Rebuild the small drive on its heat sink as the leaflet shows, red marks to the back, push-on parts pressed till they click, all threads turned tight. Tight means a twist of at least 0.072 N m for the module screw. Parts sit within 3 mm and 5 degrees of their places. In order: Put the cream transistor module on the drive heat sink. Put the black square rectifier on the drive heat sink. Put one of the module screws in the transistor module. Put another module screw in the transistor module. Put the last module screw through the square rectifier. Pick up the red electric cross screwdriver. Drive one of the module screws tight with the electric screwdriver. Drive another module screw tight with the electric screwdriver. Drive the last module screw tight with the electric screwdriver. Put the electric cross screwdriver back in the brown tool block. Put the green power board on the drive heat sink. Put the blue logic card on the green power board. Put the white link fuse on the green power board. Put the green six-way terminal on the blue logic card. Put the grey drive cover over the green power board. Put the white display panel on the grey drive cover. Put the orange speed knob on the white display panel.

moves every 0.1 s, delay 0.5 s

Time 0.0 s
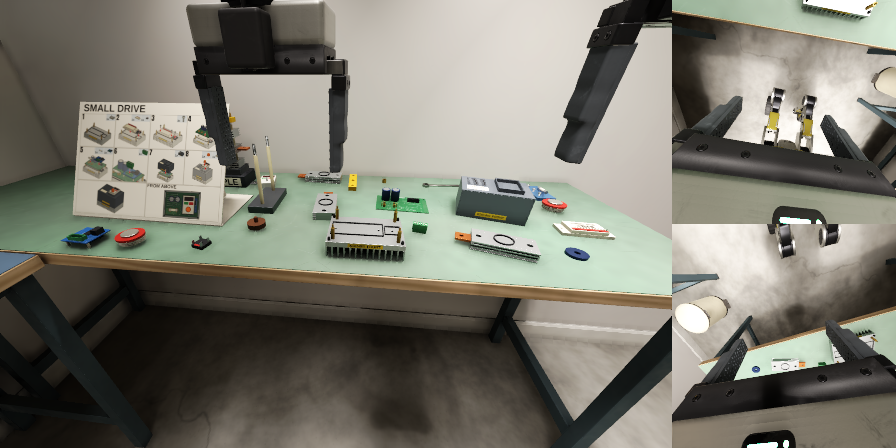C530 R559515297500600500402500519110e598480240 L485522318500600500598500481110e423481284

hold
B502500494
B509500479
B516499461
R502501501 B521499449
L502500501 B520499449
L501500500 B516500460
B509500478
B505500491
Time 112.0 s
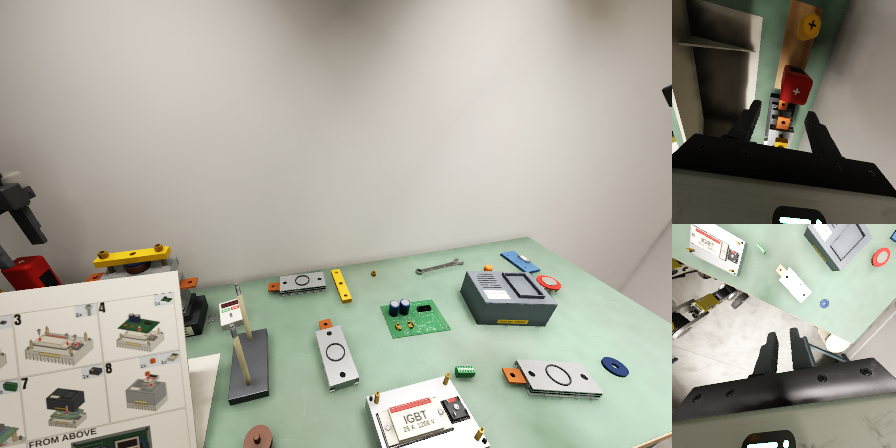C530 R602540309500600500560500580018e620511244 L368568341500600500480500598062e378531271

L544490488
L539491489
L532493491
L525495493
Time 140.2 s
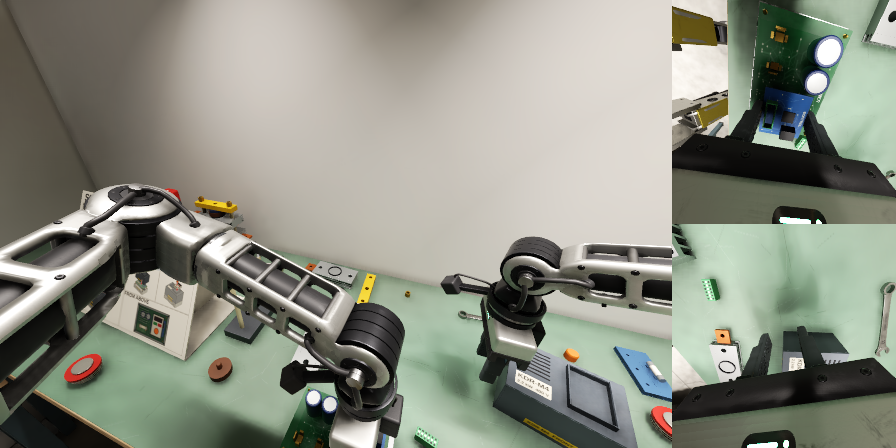C530 R563609317500600500535500594037e611531268 L508614292500600500534500594057e443539315

hold
hold
hold
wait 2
R508498501501504501483 L500491500
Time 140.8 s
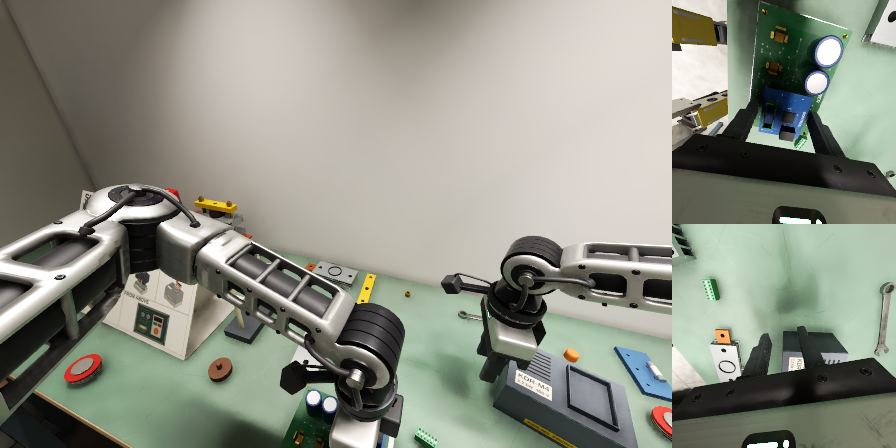C530 R563609317500600500535500594037e611530268 L508614292500600500534500594071e443539315

R519496502501509502500 L499482502
R532493503502515503500 L494476508500498500500
R542491504503520503500 L486476516500494500500
R548490505504523503500 L478481528500490500500
R551490505504524504500e517498470 L471489538500488500500
R552491505504524504500 L468494542500487500500
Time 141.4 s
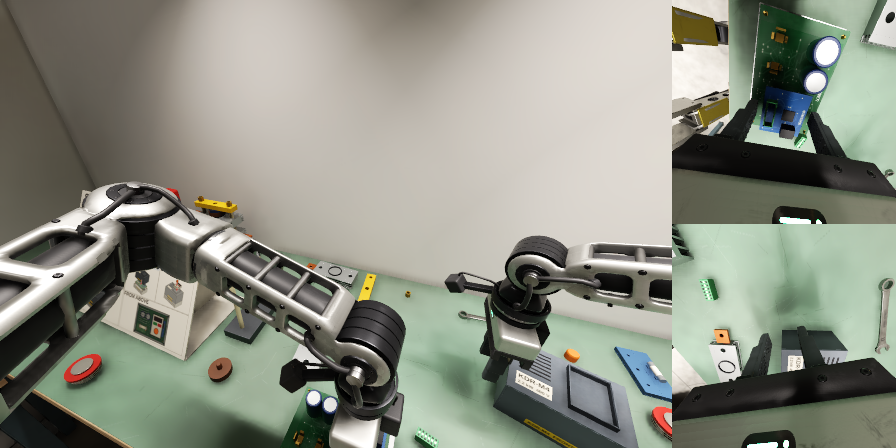C530 R567609317499600501541500591037e613530265 L508610292500600500534500594071e442537315

R553493506504525504500 L467496542500486500500
R553497505504525504500 L468499541500485501500
R554500505504525503500 L469503541500486501500
R554504506505525502500 L471509537500487500500
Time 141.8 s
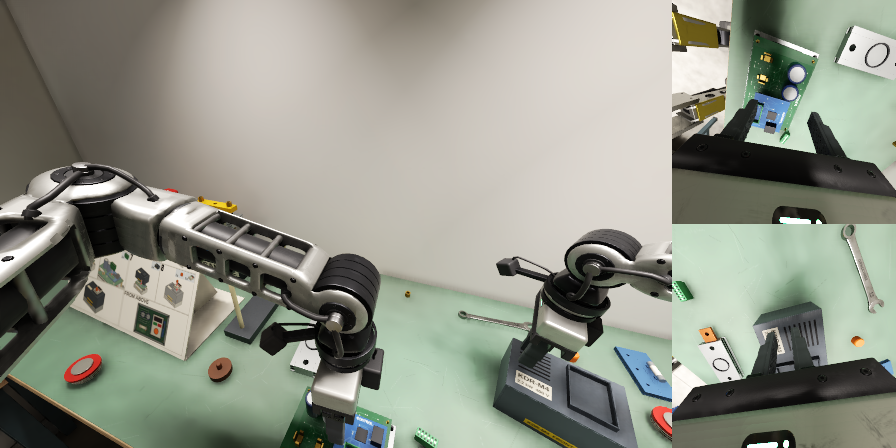C530 R586605319494600507567498574020e621531253 L499603303500600500522500598071e429533313

R553507506505525501500 L474513532500488500500
R553511505506525500500 L480515526500490500500e492503496
R553514506506525500500e501504498 L486514520501492500500e496504497
R553517505506524500500 L490510513501495500500e498504499
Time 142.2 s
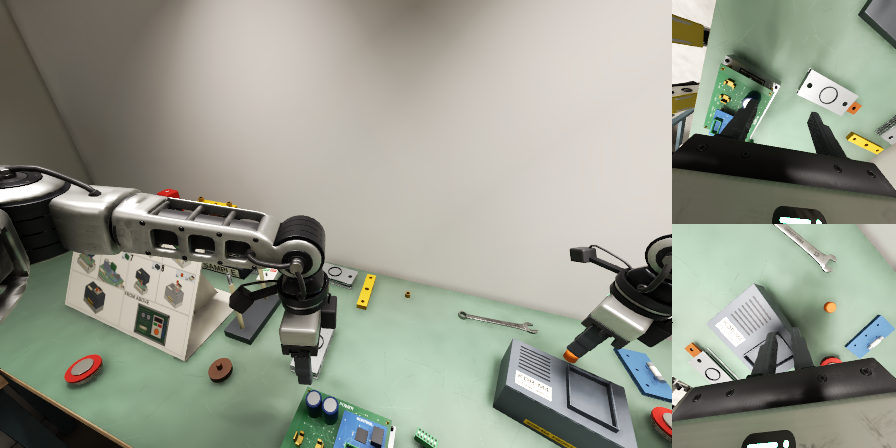C530 R609603322493599515590500544020e625533244 L485602321500600500501500600071e416533309

R551516506506524499500 L493507508500497500500
R547516504505522499500 L497504504
R542514504504520500500
R531515503503515500500
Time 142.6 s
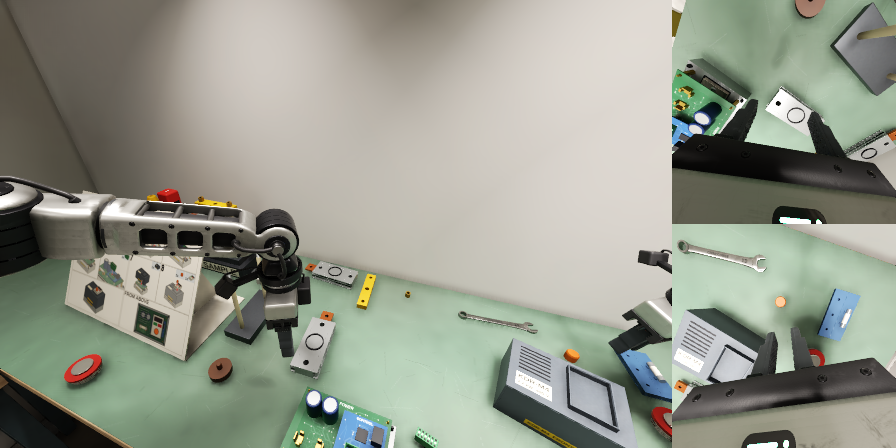C530 R632607324499597525600499508020e626535241 L476608332500600500486500599071e411535307

R519517502502509500500 L500500500
R509515501502504499500
R503511501
R500506500
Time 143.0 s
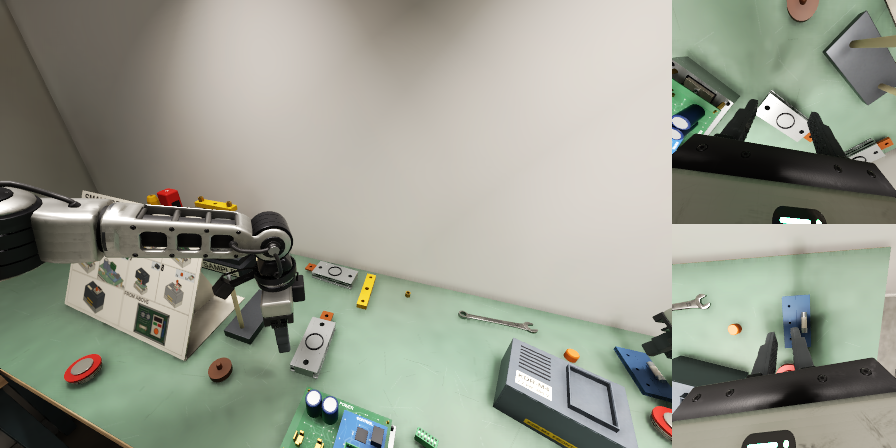C530 R652614326508595531597500475020e625539244 L475610334500600500483500599071e411536307

hold
hold
hold
R500506501
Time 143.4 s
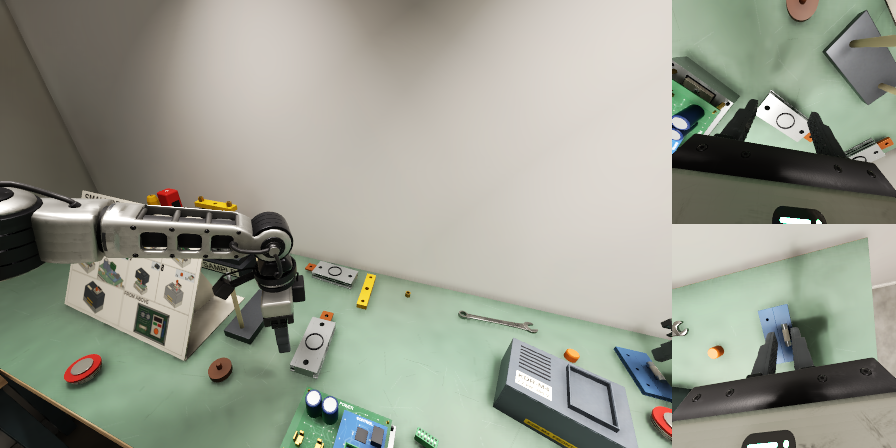C530 R658620326511594532594500467020e624542247 L475610334500600500483500599071e411536307

R500512501
R500515501
R499514501
R499512500
R500508500
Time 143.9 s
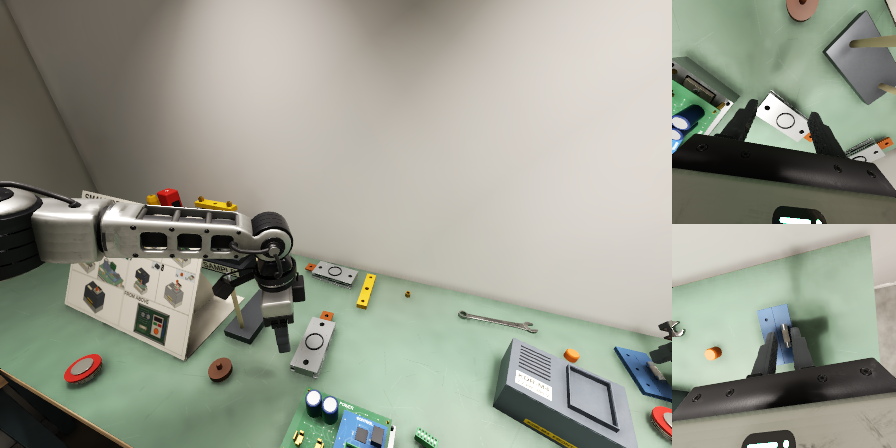C530 R658620326511594533594500467020e623543248 L475610335500600500483500599071e411536307

R500504500
hold
R500500500
R500500500500500500480
